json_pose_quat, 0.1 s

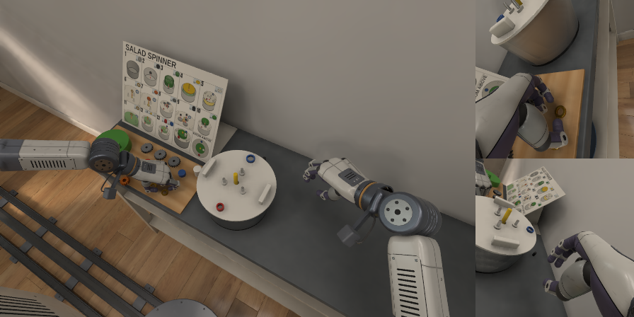R 580 -207 198, 17 30 -94, 47 81 35, 27, tips 15 26 124, 24 68 126, 6 68 125, -9 40 66, -21 39 60. L 438 210 18, -1 0 -100, -57 82 0, 18, tips 17 -24 106, 17 -70 107, 6 -43 74, -10 -40 66, -21 -39 59. Base. Camera 241 -194 753, 47 29 -83, 49 -87 -2
{"right": {"position": [0.580, -0.207, 0.198], "rotation": [0.045, 0.257, 0.950, 0.169], "gripper": 0.027, "thumb": [0.015, 0.026, 0.124], "index": [0.024, 0.068, 0.126], "middle": [0.006, 0.068, 0.125], "ring": [-0.009, 0.040, 0.066], "little": [-0.021, 0.039, 0.060]}, "left": {"position": [0.438, 0.210, 0.018], "rotation": [0.003, 0.301, -0.954, 0.000], "gripper": 0.018, "thumb": [0.017, -0.024, 0.106], "index": [0.017, -0.070, 0.107], "middle": [0.006, -0.043, 0.074], "ring": [-0.010, -0.040, 0.066], "little": [-0.021, -0.039, 0.059]}, "base": [0.000, 0.000, 0.000]}

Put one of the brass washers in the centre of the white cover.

{"right": {"gripper": 0.026, "thumb": [0.015, 0.025, 0.124], "middle": [0.006, 0.068, 0.126]}, "left": {"position": [0.438, 0.207, 0.006], "rotation": [0.003, 0.300, -0.954, 0.000], "thumb": [0.017, -0.023, 0.106], "index": [0.017, -0.070, 0.108], "ring": [-0.010, -0.041, 0.066]}}
